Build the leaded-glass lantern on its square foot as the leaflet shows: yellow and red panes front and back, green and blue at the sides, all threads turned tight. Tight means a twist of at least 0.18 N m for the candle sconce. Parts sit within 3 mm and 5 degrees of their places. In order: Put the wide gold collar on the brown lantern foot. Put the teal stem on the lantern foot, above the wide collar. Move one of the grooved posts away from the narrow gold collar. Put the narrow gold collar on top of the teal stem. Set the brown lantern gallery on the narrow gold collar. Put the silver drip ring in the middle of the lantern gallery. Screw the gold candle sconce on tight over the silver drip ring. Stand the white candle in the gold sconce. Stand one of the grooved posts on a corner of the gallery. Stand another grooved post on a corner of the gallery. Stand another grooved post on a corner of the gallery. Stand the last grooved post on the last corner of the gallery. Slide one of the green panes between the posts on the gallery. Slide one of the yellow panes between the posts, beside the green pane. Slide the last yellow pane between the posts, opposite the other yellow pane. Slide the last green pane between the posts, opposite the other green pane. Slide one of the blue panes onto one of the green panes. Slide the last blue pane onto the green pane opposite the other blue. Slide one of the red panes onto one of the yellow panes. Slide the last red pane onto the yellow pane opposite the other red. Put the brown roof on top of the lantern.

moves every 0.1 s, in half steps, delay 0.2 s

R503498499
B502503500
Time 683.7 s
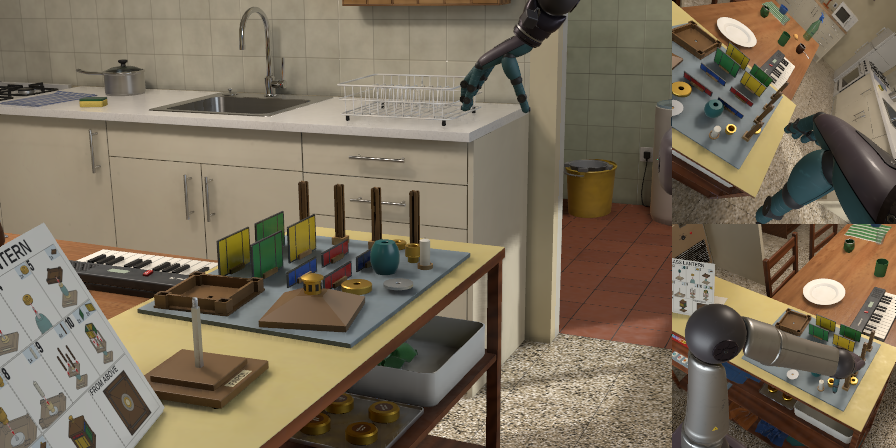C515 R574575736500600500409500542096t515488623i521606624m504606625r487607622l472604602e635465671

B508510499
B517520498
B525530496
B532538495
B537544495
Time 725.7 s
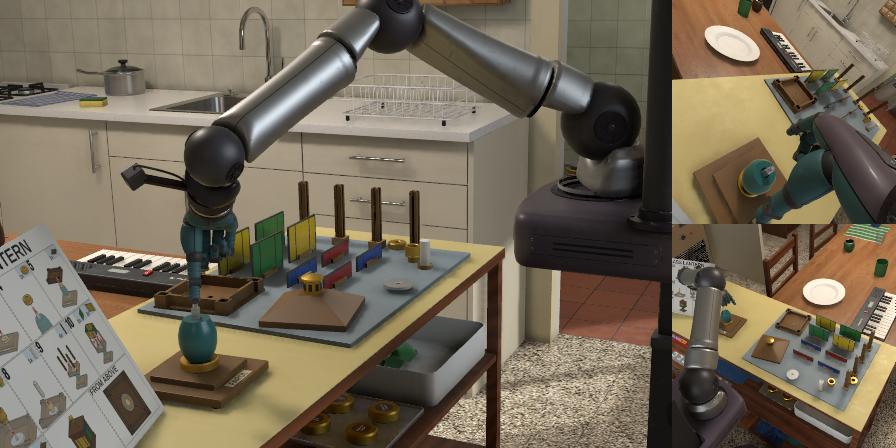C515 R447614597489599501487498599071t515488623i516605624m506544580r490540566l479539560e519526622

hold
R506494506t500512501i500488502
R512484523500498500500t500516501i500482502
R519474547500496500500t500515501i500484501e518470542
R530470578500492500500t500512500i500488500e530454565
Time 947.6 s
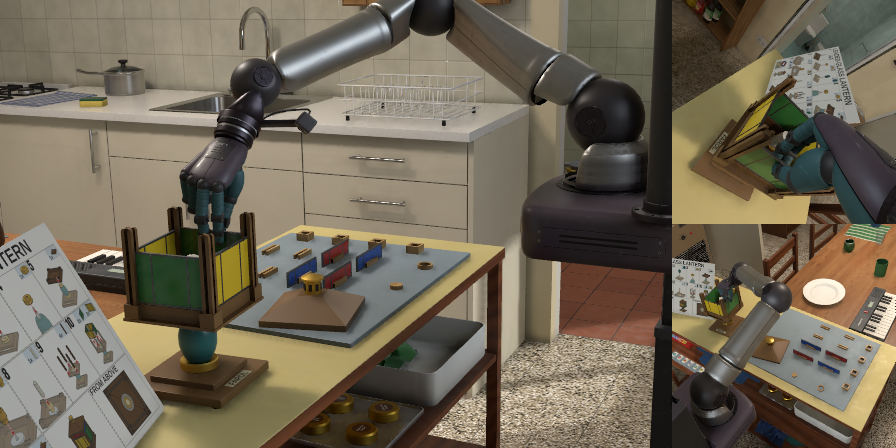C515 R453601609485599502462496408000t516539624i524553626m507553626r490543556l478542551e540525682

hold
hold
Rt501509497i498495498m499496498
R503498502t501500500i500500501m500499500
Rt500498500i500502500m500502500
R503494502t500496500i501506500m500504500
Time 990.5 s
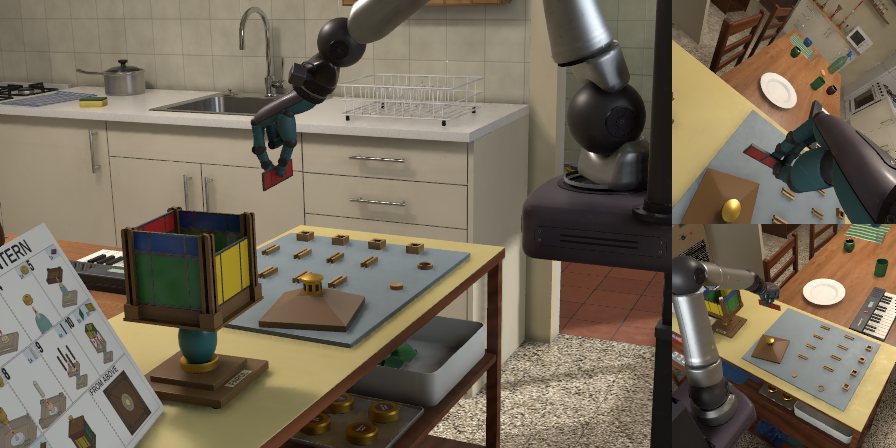C515 R472587657498600502409497541000t515540624i524553626m506554625r490543556l478542551e569484629

R473478371502496501500
R476480370e503516433
R476482370500496500500e501518436
R478484371
R478488371501496503500
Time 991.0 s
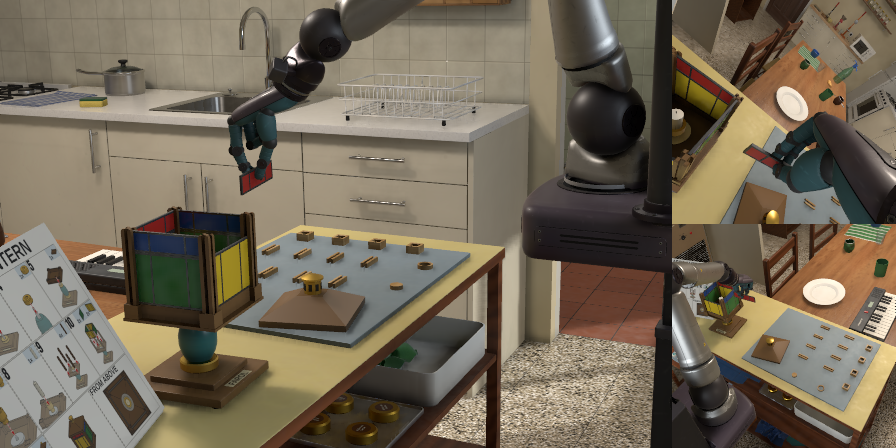C515 R466582629497600503408496539000t515540624i524553626m506554625r490543556l478542551e571486614

R479492372
R479498372
R483506383500498500500
R488516406
R493516439
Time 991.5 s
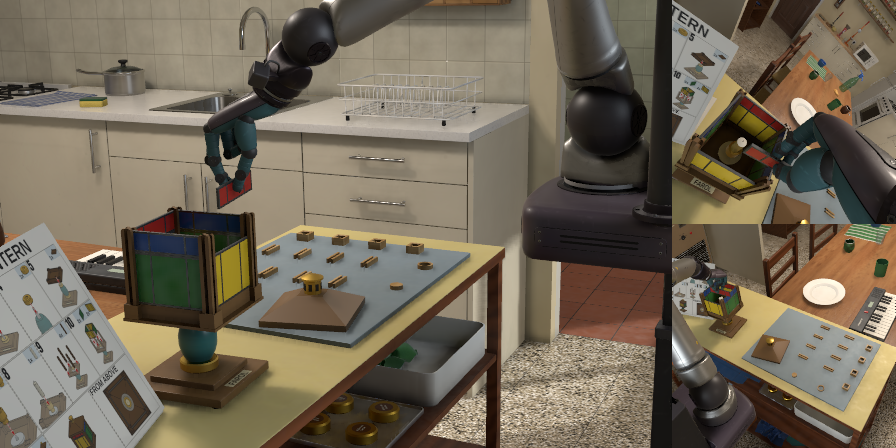C515 R461580600496600504407495537000t515540624i524553626m506554625r490543556l478542551e570491601

R498510471
hold
hold
hold
hold
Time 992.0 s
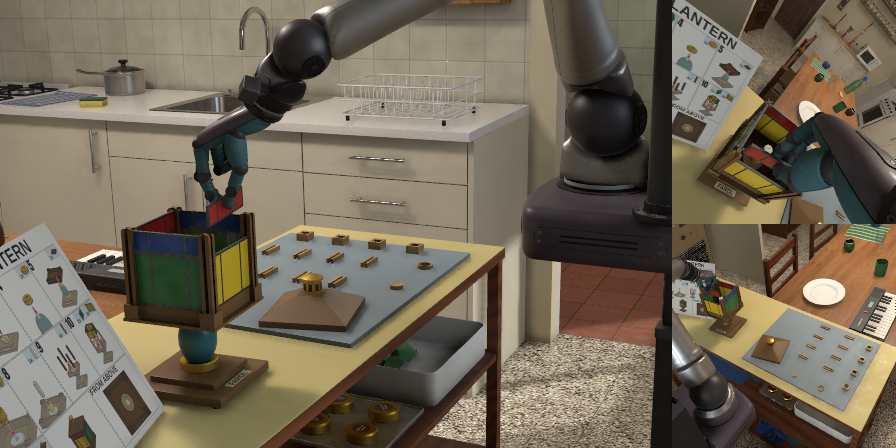C515 R459583589497600504407496537000t515540624i524553626m506554625r490543556l478542551e568495594

hold
R504498505
hold
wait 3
R503504502499506502500
R503508502498512503500
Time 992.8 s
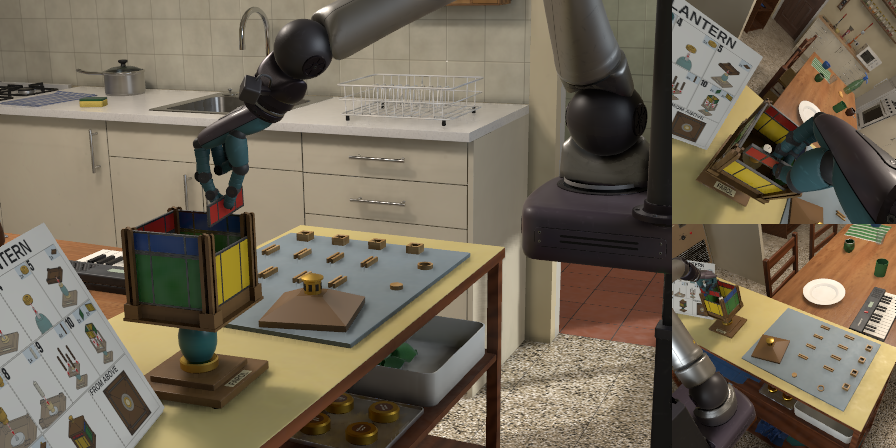C515 R459583589497600503407496536000t515540624i524553626m506554625r490543556l478542551e568495594

R503510502498512503500
R503508502
R503510502
R503516502
R503528502
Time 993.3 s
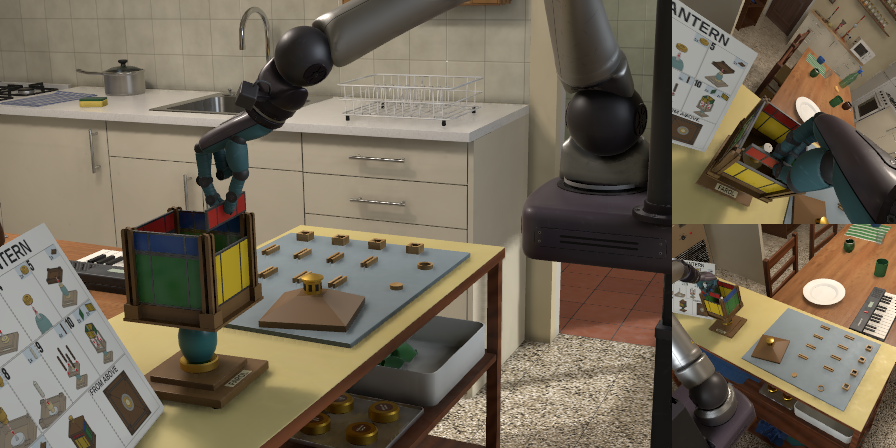C515 R459585590495600503409494542000t515540624i524553626m506554625r490543556l478542551e568497592

R502536501
R502538501
R502534501
R503522502
hold
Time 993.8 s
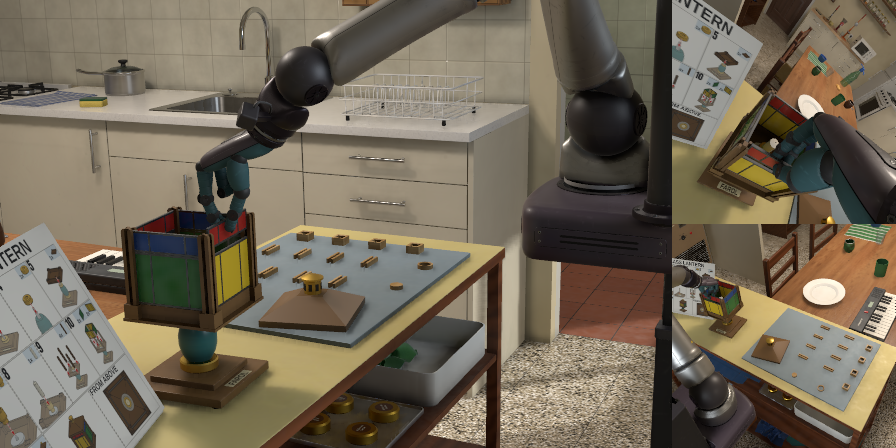C515 R459592590495600503409494542000t515540624i524553626m506554625r490543556l478542551e566499590

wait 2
Rt502512496i498492497m500494497
R504498500t501504499i499497499m500498499
Rt500499500i500501500m500501500
R503494502t500497500i500503500m500503500
R503474504t500495500i500506500m500505500
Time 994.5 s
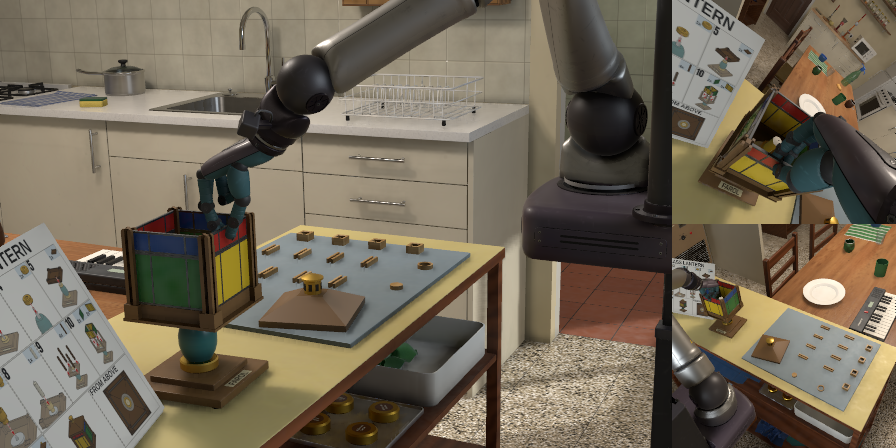C515 R459593590495600503409494542000t515539624i524553626m506554625r490543556l478542551e565500589

R506448510t500483499i501519499m500517499r500498504l500498504
R515434538500506500500t500477500i500522500m500521500l500499503
R529438571500514500500t500482500i499519499m500518500r500498507l501498506
R541464600498520499500r500500504
R547488613498526499500r500500504l500500503
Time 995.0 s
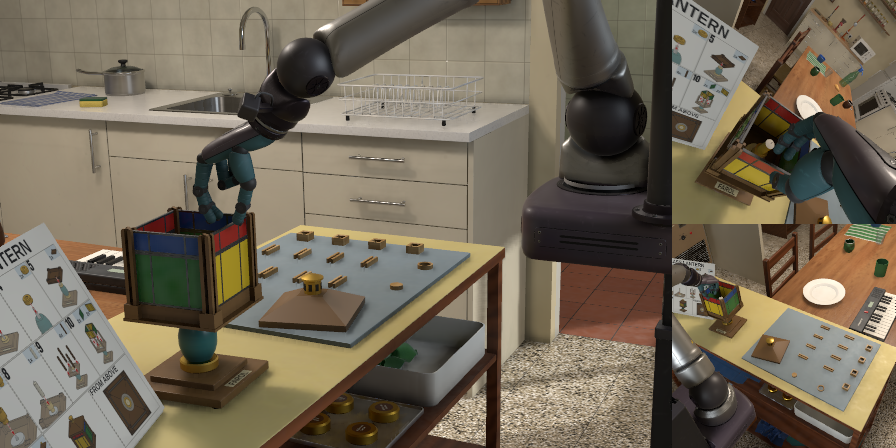C515 R460587592495600503410494543031t515524624i525570626m506570625r490541559l478540554e568497592

R549512618497530496500i500501500l500500502
R547526617499532497500r500500502
R546536615499532497500r500500502
R545544612499532497500l501500501
R545552609497532496500r500499501
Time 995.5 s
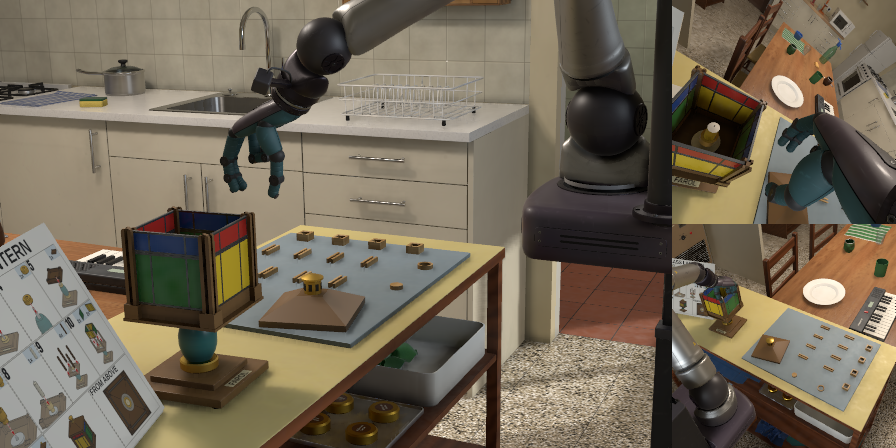C515 R469584616497600502420496560050t515514624i523579625m506579625r490541564l478539558e573491598

R544560607497530496500
R541568603498528499500
R540574597498526499500
R539582590498522499500
R535592581498518499500
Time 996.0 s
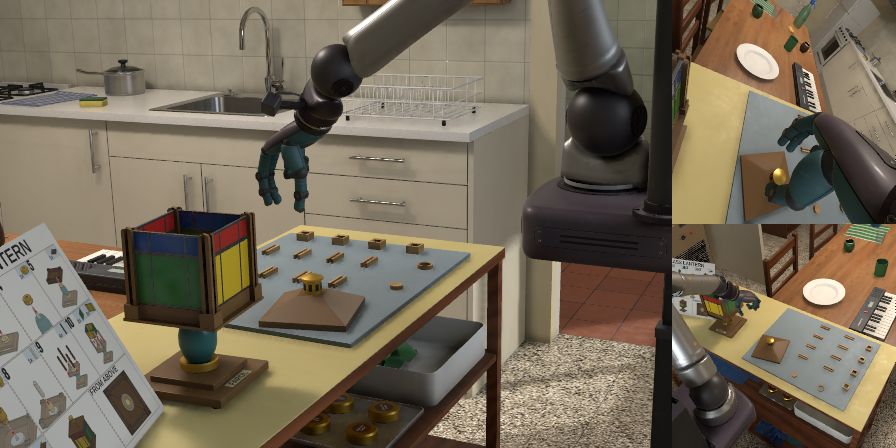C515 R478597640499600501436499577050t515514624i523579625m506579625r490540566l479539559e567493599

R529600571500514500500
R524606556500510500500
R518598537500506500500
R512582520
R507550508
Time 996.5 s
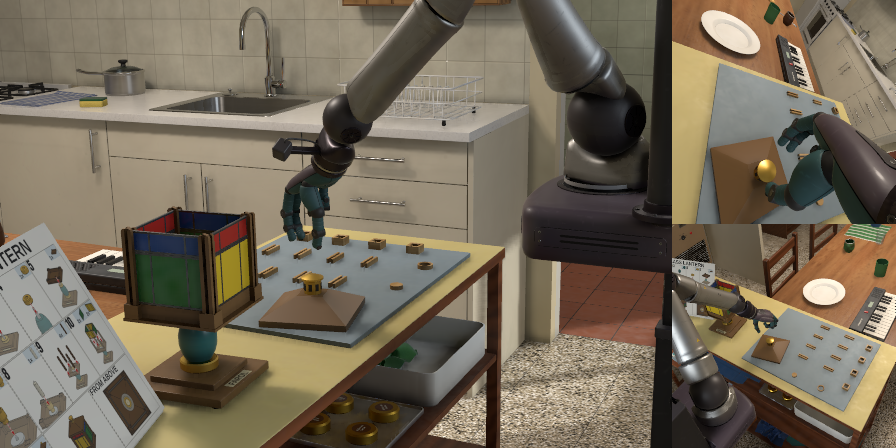C515 R485618657500600500447500585050t515514624i523579625m506579625r490540566l479539559e552503598

hold
hold
R503498502
hold
R502500501
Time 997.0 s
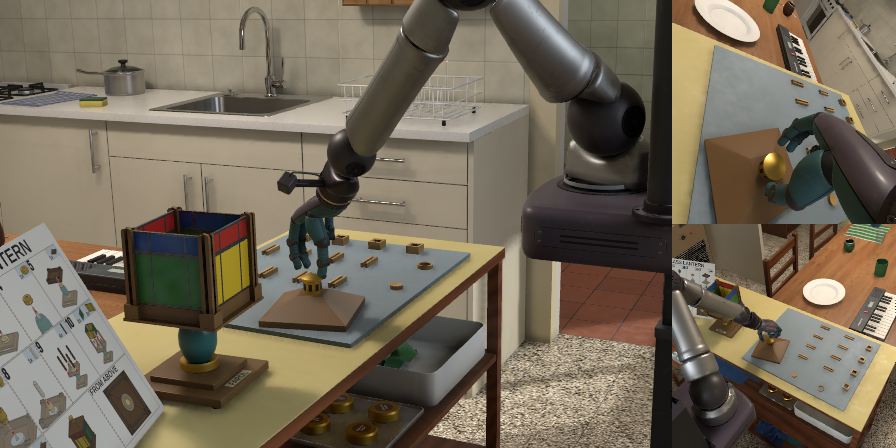C515 R486629660500600500448500585050t515514624i523579625m506579625r490540566l479539559e544510597

R502514501
R503528502502502501500
R503538502
R502534501
R502522501
R503510502
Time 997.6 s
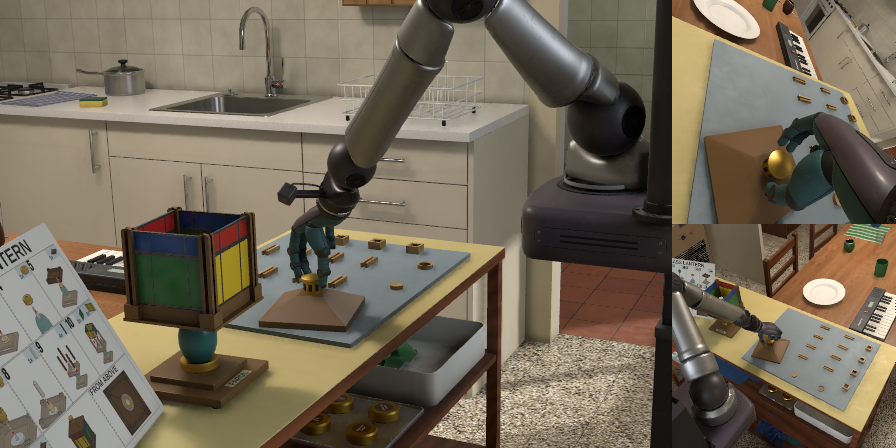C515 R486634660500600501449500586050t515514624i523579625m506579625r490540566l479539559e542514595

hold
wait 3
Rt500505500i500495500m500495500
hold
Rt500505500i500495500m500495500
Rt500504500i500495500m500495500
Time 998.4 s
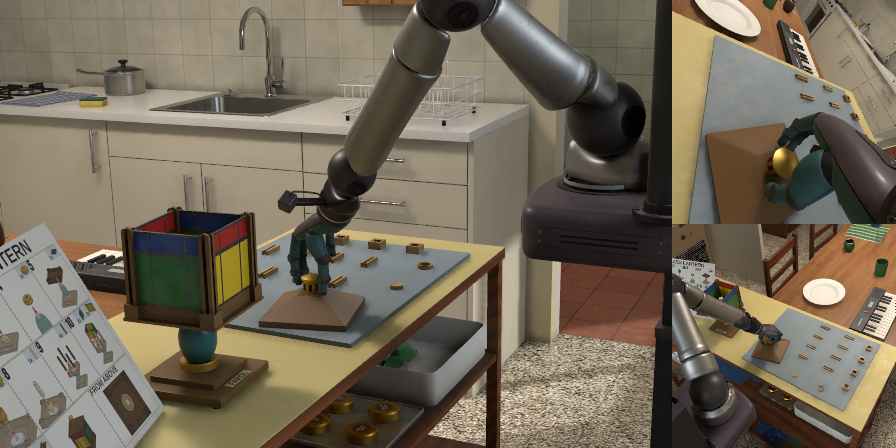C515 R486636660500600501449500586048t515515624i523579625m506578625r490540566l479539559e540517595

Rt500504500i500496500m500495500
Rt500504500i500496500m500495500
Rt500504500i500496500m500495500
Rt500505500i500496500m500495500
Rt500505500i500496500m500495500
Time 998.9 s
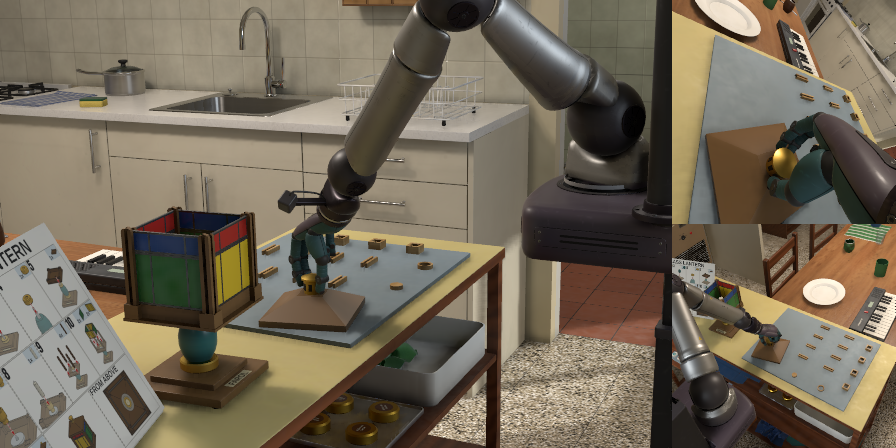C515 R486636660500600501449500586033t515522625i523571625m506570625r490540566l479539559e540517595

Rt500505500i500496500m500495500
Rt500500499i500496500m500501500
Rt500503499i501500500m500499499
Rt501511497i500497499m500495498r500500499l500500499
Rt502519495i499493498m500490497r500500497l500500497
Rm500491497
Rr500500497
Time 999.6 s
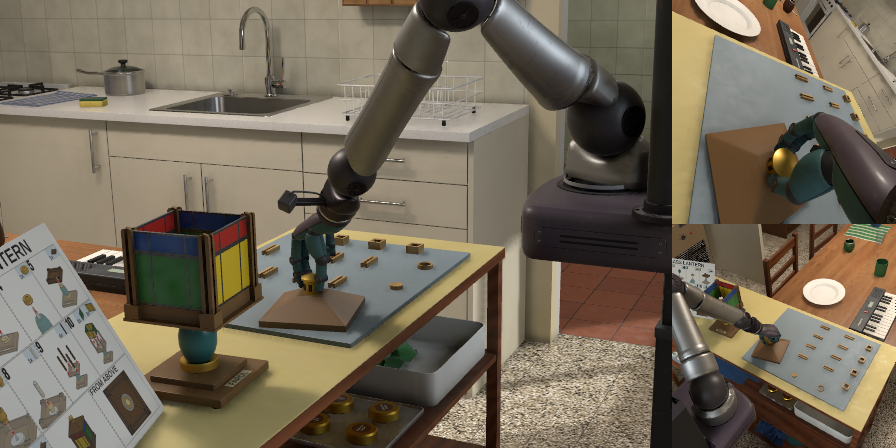C515 R486636660500600501449499586025t515526624i524566625m506566625r490540566l479539559e540517595

Rt501516496r500500497l501501498
Rl501501498
R503486502r500500497l501501498
R503464502r500501497l500500498
R501432498
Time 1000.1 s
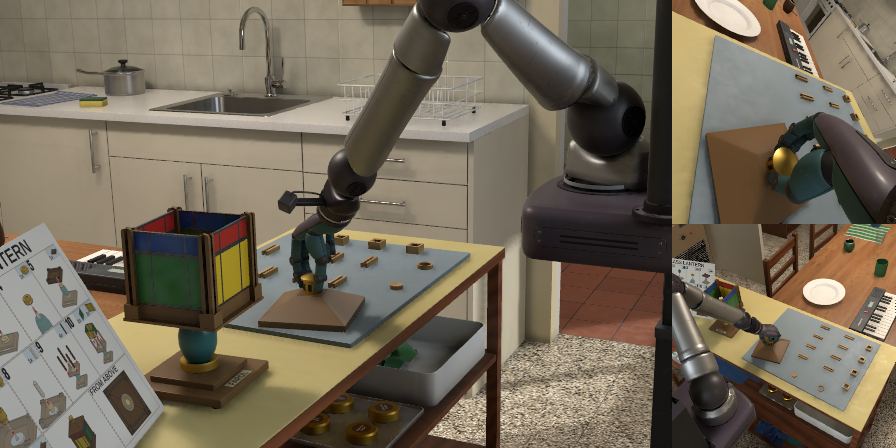C515 R486636660500600501449499586023t515527624i524565625m506565625r490540561l479540555e540517595

R498402495r500501497l500500498
R493380487t501517495i498492497m500490496l500501498
R488370480t501519495i498491497m500489496r500501498
R482372467500502500500t502521494i498490497l500501499
R474376456t502522493i499489497m499488495r500502499
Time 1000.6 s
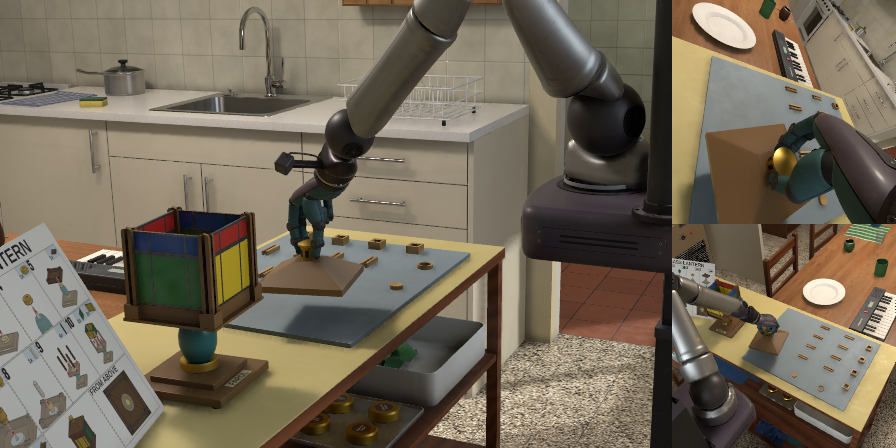C515 R485618658500600501449499586023t515528624i524565625m506565625r490541557l478541552e549506597

R467384445500504500500e560460508
R460390437500504500500e546470507
R455398429500504500500e532484500
R451404423500506500500
R449412415498506499500
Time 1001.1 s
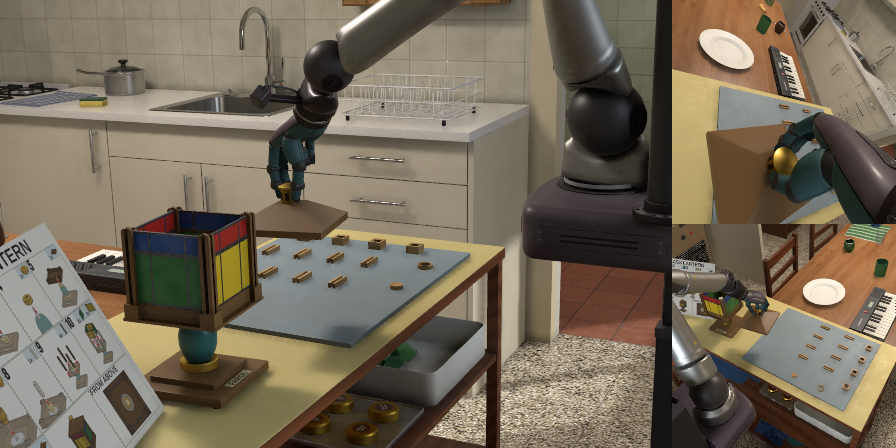C515 R478592647500600501451499587022t515528624i524565625m505565625r490543556l478542551e565494599

R445420410498508499500
R440430405500508500500
R438440402500508500500
R436448396500508500500
R435458395500508500500
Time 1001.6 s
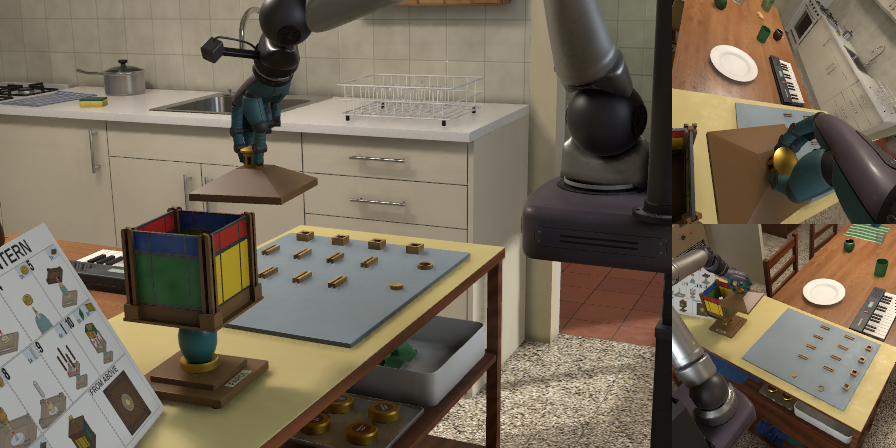C515 R465574627500600501456499590022t516528624i524565625m505565625r490543556l478542551e565496596

R434474392500506500500
R434494392500506500500
R444516407
R461536435497504501500
R479538463
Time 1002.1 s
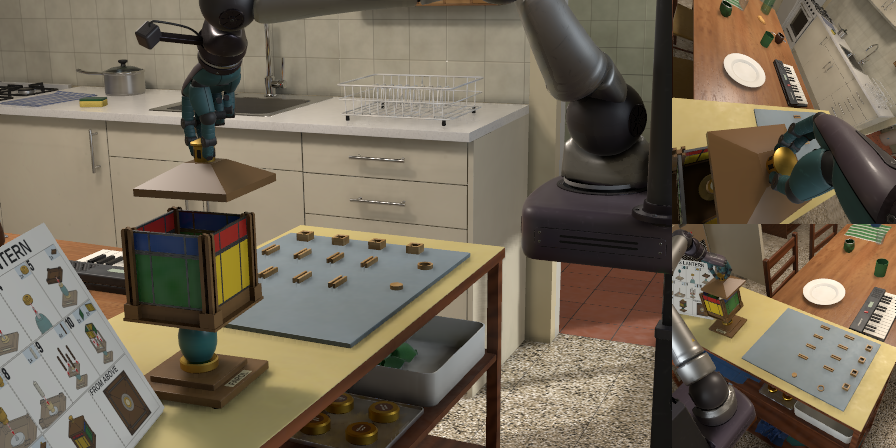C515 R450568603501600501461499592022t516528624i524565625m505565625r490543556l478542551e553508589

R493524487
hold
hold
hold
R504502497503496502500t501521494
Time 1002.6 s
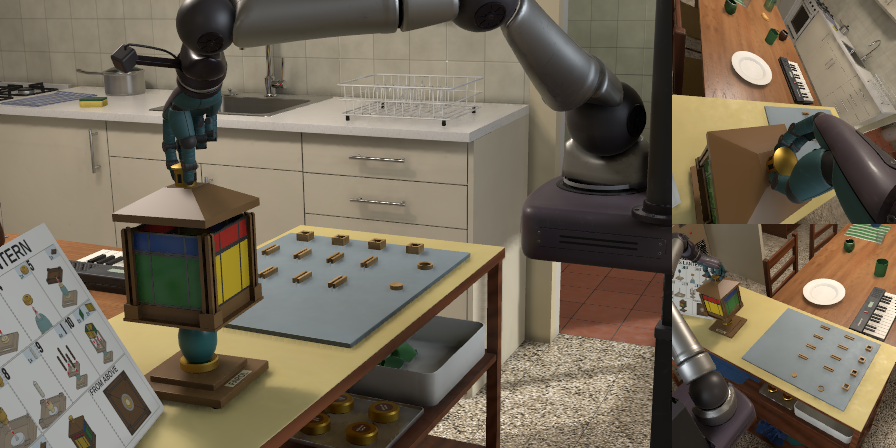C515 R446574597500600500462500593022t516528624i524565625m505565625r490543556l478542551e547516586

R505508496506492501500
R506512497
R505514498
R504514500502500501500
R503514502
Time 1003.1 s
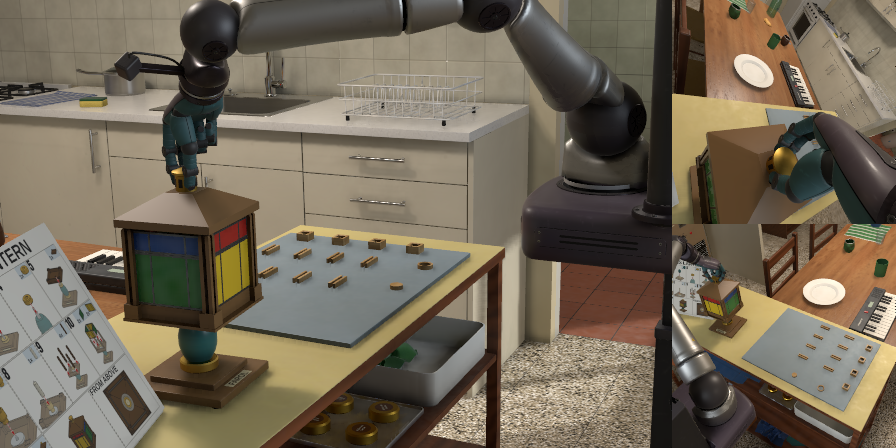C515 R446576596500600503459497591022t515528624i524565625m505565625r490543556l478542551e548516585

R503508502
hold
hold
hold
hold
Rt500511497i499494498m500493497
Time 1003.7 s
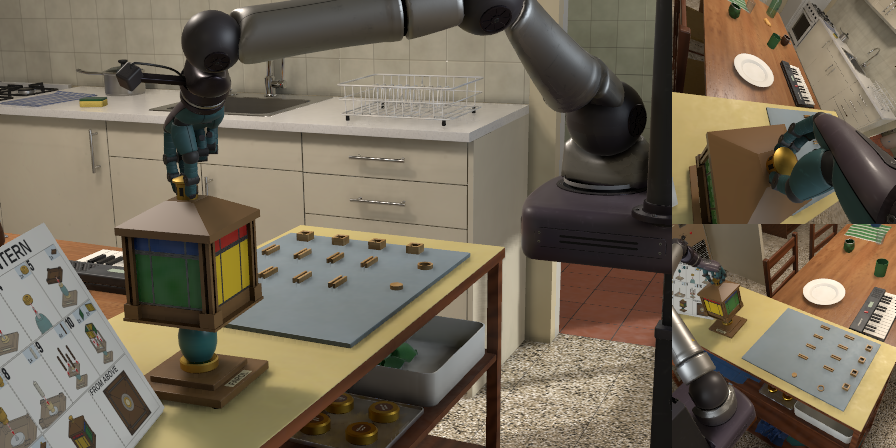C515 R446579596500600503459497591024t515527624i524566625m505566626r490543556l478542551e548517584

Rt501500500i500499500m500499500
Rt500498500i500502500m500502500
Rt500496500i500504500m500504500
Rt500490500i500511500m500511500r500499502l500499501
Rt500487500i500514500m500513500r500497503l500499504
Rt500491500i499509500m501509500r500498506l500499503
Rr500499504l501499505
Rl500500503
Rr500500502l500500503
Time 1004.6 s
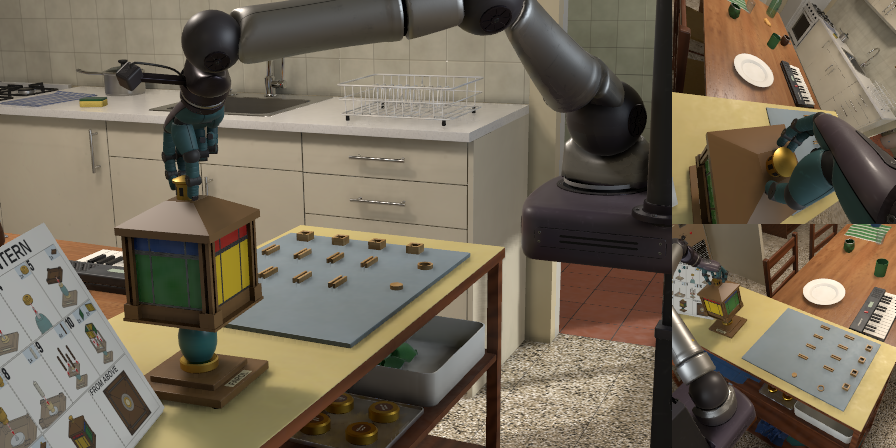C515 R446579596500600503459497591050t515515625i524579625m506579626r490541559l478540554e548517584

R503488499l500500502
R504468500r500500502
R511442504r500500502
R529424509l501500501
R552420513r500500502
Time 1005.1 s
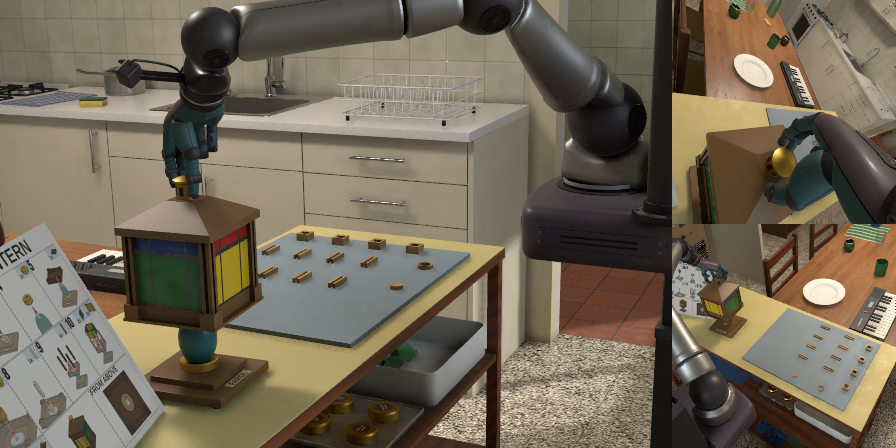C515 R446577596500600504459497591051t515514624i523579625m506579626r490541563l478540558e548517585

R574428516l500499501
R579448519
R573468517
R551486515
R528494507l501500500
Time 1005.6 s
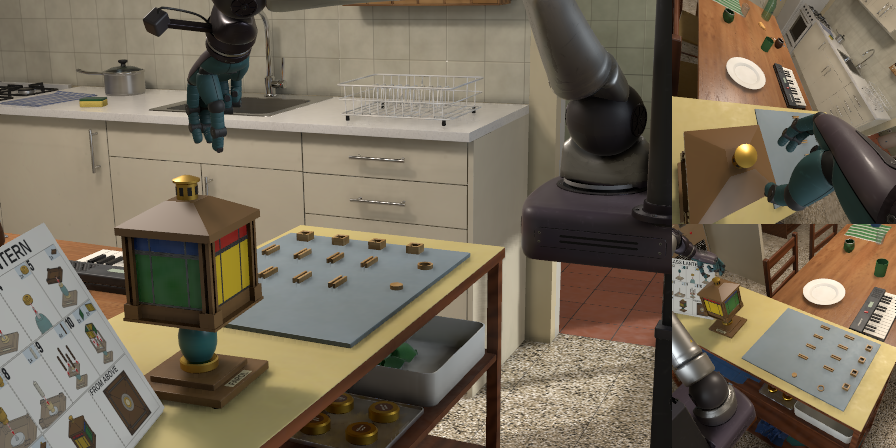C515 R457562598499600503459497591051t515514624i523579625m506579626r490540566l478539560e559505587

hold
hold
hold
hold
hold
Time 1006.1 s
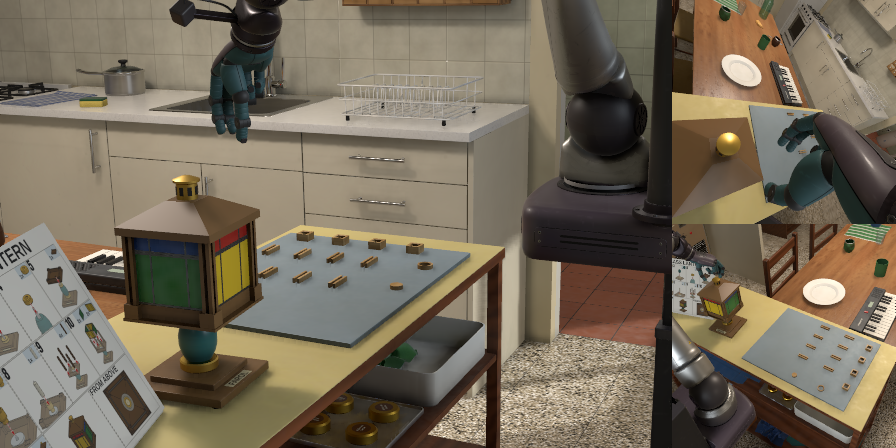C515 R463560600500600503459497591051t515514624i523579625m506579626r490541566l479539560e565501588

hold
hold
hold
hold
hold
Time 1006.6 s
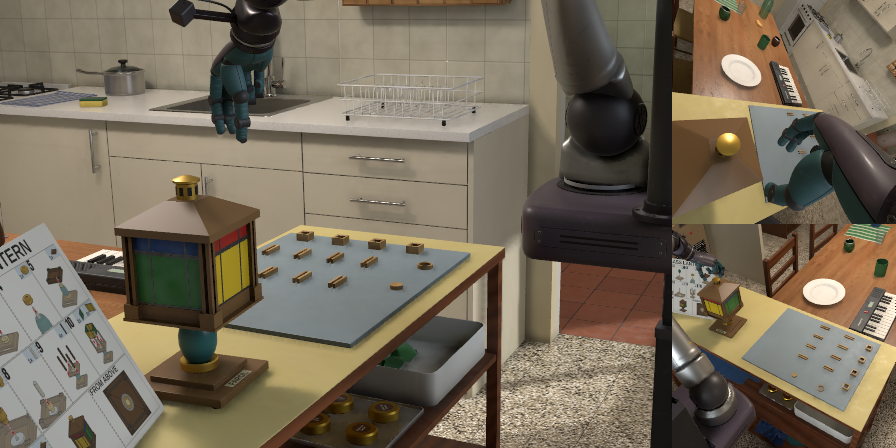C515 R463560600500600503459497591051t515514624i523579625m506579626r490541566l479539560e565501588

hold
hold
hold
hold
hold
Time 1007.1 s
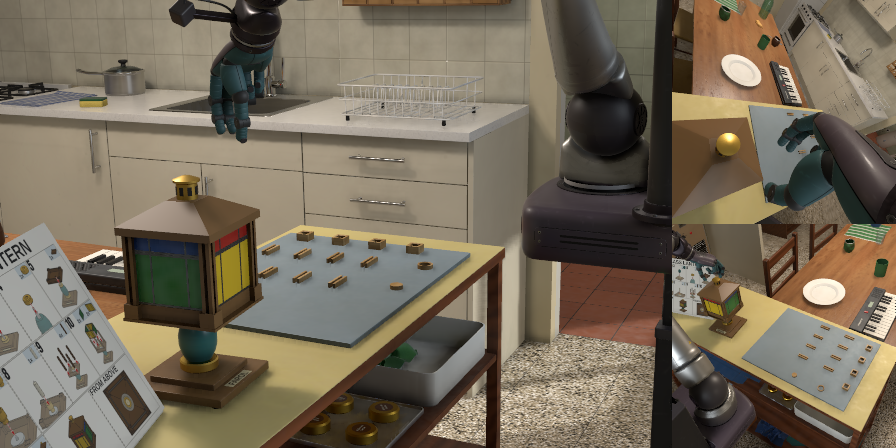C515 R463560600500600503459497591051t515514624i523579625m506579626r490541566l479539560e565501588

done
